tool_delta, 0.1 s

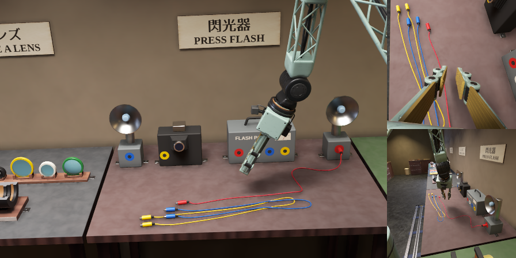R 150 850 1535, -43 90 10, 29 3 96, 26. Camera 962, -2 42 91, 100 4 0

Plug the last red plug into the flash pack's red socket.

R538472523508500482500
